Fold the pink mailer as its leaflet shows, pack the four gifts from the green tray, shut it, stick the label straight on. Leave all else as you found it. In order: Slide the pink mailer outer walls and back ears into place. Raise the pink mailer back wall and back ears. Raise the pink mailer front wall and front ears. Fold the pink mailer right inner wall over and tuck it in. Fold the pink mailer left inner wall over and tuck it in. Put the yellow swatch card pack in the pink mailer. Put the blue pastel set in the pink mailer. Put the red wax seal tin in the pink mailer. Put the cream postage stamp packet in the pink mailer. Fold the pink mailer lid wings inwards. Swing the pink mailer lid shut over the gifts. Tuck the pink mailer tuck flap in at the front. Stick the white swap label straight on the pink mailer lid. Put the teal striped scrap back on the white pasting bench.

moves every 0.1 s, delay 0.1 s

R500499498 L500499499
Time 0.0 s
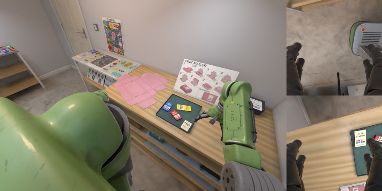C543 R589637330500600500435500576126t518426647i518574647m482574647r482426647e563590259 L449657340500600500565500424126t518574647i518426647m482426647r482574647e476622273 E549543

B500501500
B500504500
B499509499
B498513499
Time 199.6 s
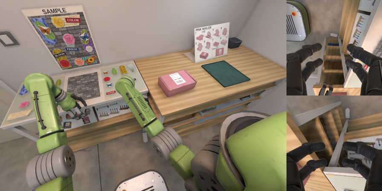C551 R495657357526594522404527499030t519477631i518523631m482523631r482477631e522617283 L412640336521597512464497593050t518533647i518467646m482467646r482533647e430604262 E481550

R500522499e499523501 L500521499e499522501
R500522499e499523501 L501521499e499522501
R500521500e499522501 L501521500e500522501
R501521499e500522501 L501521500e499522501
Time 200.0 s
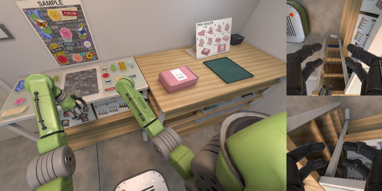C551 R495657357526594522404527499030t519477631i518523631m482523631r482477631e522618283 L412641336521597512464496593050t518533647i518467646m482467646r482533647e430606262 E481550

R501522499e500522500 L501522499e499523501
R501521499e500521501 L501520499e499522501
R500521499e499522501 L500521499e499522501
R500520499e499522501 L500520499e499521501
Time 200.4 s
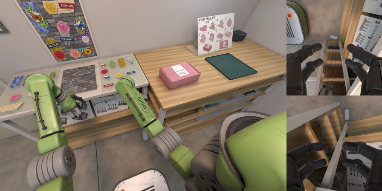C551 R495657357526594522404527499030t519477631i518523631m482523631r482477631e522617283 L413641336521597512464496593050t518533647i518467646m482467646r482533647e430605262 E481550

R501521500e500521501 L501521499e500522501
R501520500e500521501 L501520499e500521501
R501521499e500522501 L501521499e500521501
R500520499e500521501 L500520499e499521501
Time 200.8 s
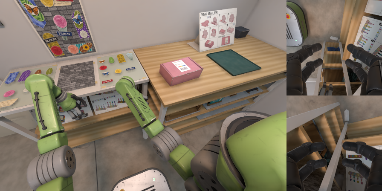C551 R495657357526594522404527499030t519477631i518523631m482523631r482477631e522617283 L413641336521597512464496593050t518533647i518467646m482467646r482533647e430605262 E481550

R500521499e500521500 L500521499e499521501
R500519499e500520501 L500519499e500520501
R501518499e500519501 L501518499e500519501
R501519500e500519501 L501518500e500520501
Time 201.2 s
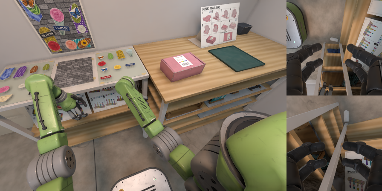C551 R495657357526594522404527499030t519477631i518523631m482523631r482477631e522617283 L412641336521597512464497593050t518533647i518467646m482467646r482533647e430605262 E481550

R501519500e500519501 L501518500e500519501
R500519499e500519501 L500519499e500519501
R500517499e499519501 L500517499e500518501
R501518499e500519501 L501518499e500519501
